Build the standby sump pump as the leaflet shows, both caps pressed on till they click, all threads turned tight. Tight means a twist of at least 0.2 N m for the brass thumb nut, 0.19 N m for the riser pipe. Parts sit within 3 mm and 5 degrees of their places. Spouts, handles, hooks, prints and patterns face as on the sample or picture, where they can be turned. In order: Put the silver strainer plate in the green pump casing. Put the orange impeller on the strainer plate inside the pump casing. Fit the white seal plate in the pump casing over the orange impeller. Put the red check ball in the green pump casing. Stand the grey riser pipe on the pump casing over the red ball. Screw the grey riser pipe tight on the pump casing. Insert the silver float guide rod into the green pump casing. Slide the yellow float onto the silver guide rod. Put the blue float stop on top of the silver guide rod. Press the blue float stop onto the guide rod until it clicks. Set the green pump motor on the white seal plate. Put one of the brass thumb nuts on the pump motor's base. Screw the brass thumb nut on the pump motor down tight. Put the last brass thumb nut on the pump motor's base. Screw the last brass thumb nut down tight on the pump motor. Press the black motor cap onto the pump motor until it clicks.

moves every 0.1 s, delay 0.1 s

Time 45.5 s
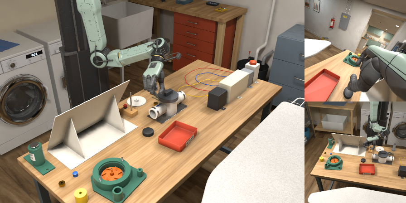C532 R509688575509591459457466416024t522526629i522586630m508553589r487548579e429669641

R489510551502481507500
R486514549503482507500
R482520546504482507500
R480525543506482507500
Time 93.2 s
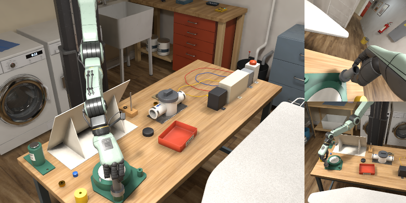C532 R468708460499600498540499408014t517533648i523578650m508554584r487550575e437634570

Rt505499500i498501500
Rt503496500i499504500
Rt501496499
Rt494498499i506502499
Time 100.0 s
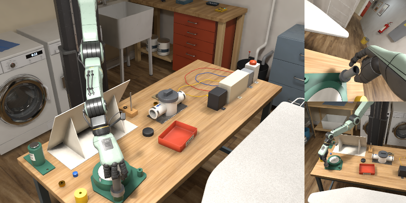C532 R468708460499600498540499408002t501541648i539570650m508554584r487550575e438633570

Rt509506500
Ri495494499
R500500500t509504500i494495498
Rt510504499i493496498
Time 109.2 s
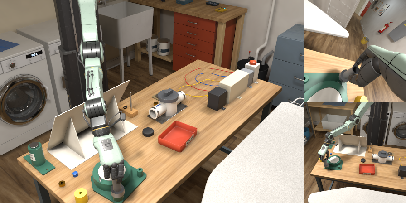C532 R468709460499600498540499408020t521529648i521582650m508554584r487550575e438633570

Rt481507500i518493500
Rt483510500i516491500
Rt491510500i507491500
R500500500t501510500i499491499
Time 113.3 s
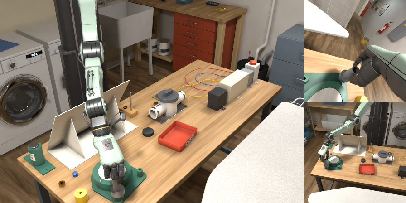C532 R468709460499600498540499408018t512530649i530581651m508554584r487550575e438633570

Rt493510500i505491499
R500500500t503510500i498491499
Rt507510499i494490498
Rt509506500i495493499
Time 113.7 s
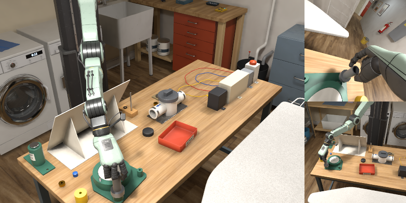C532 R468709460499600498540499408002t502541648i538570650m508554584r487550575e438633570

Ri495494498
Rt510504500i494495498
Rt511504499i493495497
Rt513504498i492496497
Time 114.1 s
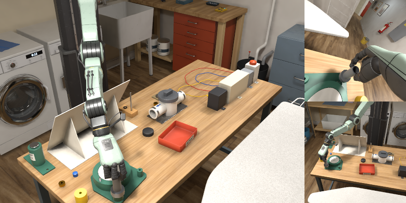C532 R468709460499600498540499408006t505538648i535573650m508554584r487550575e438633570

Rt514505498i491495497
Rt514506498i491494497
Rt513507498i492492498
Rt511509498
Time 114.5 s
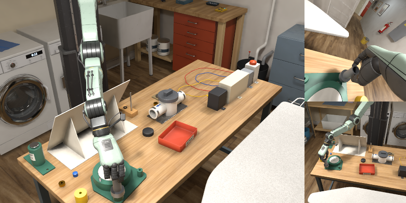C532 R468709460499600498540499408014t518533648i522578650m508554584r487550575e438633570

Rt506500500i497500500
Rt503497500i498503500
Rt502496499i499504499
Rt497497499i503503499
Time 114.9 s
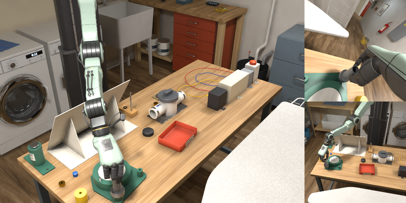C532 R468709460499600498540499408018t521530648i520580650m508554584r487550575e438633570

Rt488500500i511500500
R500501500t482506500i517494500
Rt482510500i517491500
Rt490510500i509490500
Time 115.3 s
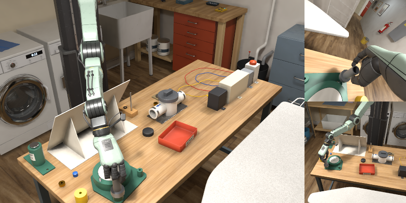C532 R468709460499600498540499408013t505534648i537577650m508554584r487550575e438633569

Rt499510500i500491499
Rt506510499i494490498
Rt508509499i494491498
Rt509506500i495494498
Rt509505500i495494498
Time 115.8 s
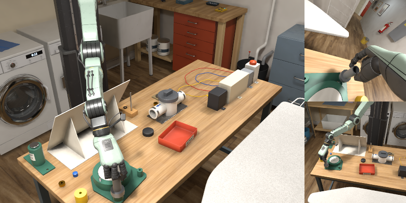C532 R468709460499600498540499408002t502541648i537570650m508554584r487550575e438633570

Rt511504499i494495497
Rt512504498i492495497
Rt513504498i491495497
Rt514506498i491494497
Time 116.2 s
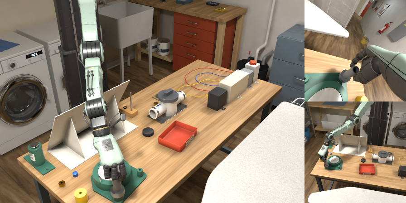C532 R468709460499600498540499408009t508536648i532574650m508554584r487550575e438633569

Rt513507498i492493498
Rt511509498i494492498
Rt509510498
Rt504499500i498502500
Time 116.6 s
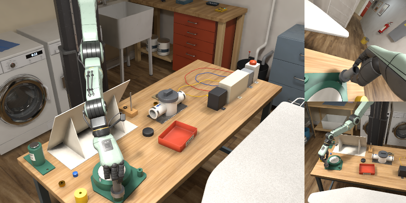C532 R468709460499600498540499408014t519533649i521578650m508554584r487550575e438633569

Rt502496500i499504500
Rt500496499i501504499
Rt492499499i508501499
Rt484504500i515497500
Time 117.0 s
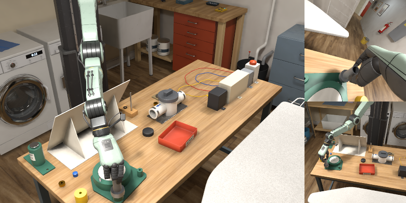C532 R468709460499600498540499408019t521529648i521581650m508554584r487550575e438633569

Rt481509500i518492500
Rt487510500i513491500
Rt496510499i504491499
Rt504510500i496490499
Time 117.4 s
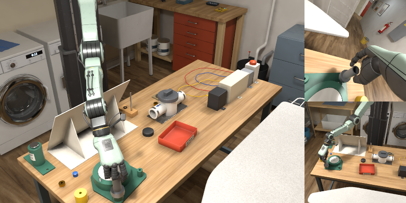C532 R468709460499600498540499408005t501539648i540572650m508554584r487550575e438633569

Rt507509499i493490498
Rt509506500i495493498
Rt509505500i495494498
Rt510504500i494495498
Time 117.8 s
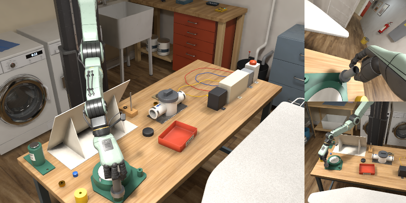C532 R468709460499600498540499408002t503540648i537570650m508554584r487550575e438633569

Rt511504499i493496498
Rt513504498i492496497
Rt513505498i491495497
Rt514506498i491494497
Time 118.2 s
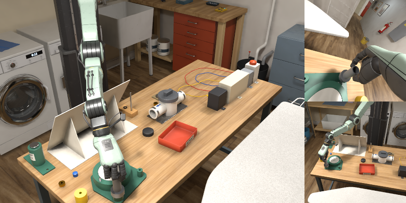C532 R468709460499600498540499408011t510535648i529576650m508554584r487550575e438633569

Rt513508498i493492498
hold
Rt505500500i497501500
Rt503497499i498503499
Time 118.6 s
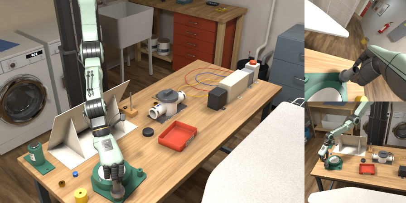C532 R468709460499600498540499408014t520532649i521578651m508554584r487550575e438633569

Rt502496499i499504499
Rt496498499i505502499
Rt487501500i512499500
Rt481507500i517494500
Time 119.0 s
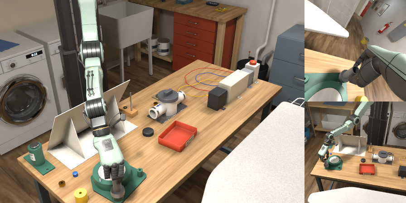C532 R468709460499600498540499408019t516529648i525581650m508554584r487550575e438633569

Rt483510500i516491500
Rt492510500i508491500
Rt501510500i499490499
Rt507510499i494490498
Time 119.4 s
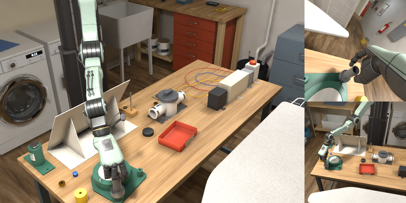C532 R468709460499600498540499408003t501540648i540571650m508554584r487550575e438633569

Rt509506500i494493498
hold
R500500500t510504500i495495498
Rt511504499i494495498
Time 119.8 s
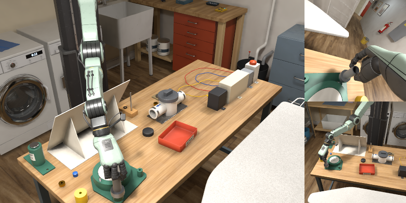C532 R468709460499600498540499408004t504539648i536571650m508554584r487550575e438633570

Rt512504499i492496498
Rt513504498i491495497
Rt514506498i491494497
Rt513507497i492493497
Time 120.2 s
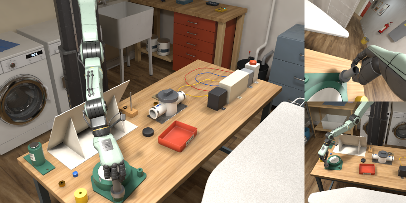C532 R468709460499600498540499408011t511535648i529576650m508554584r487550575e438633569

Rt511509498
Rt506500500i496500500
Rt504498500i498502500
Rt503496500i499504500
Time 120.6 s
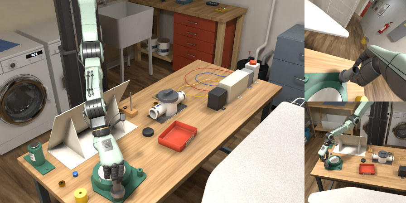C532 R468709460499600498540499408015t519532648i521578650m508554584r487550575e438633569

Rt499497500i502503500
Rt490500500i509501500
Rt483505500i516496500
Rt481509500i517491500
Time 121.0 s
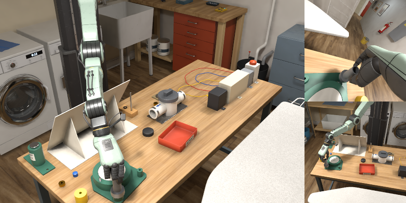C532 R468709460499600498540499408019t516529649i526581650m508554584r487550575e438633570

Rt488510499i511490499
R500500500t497510500i502490499
Rt506510499i496490498
Rt508509499i494491498
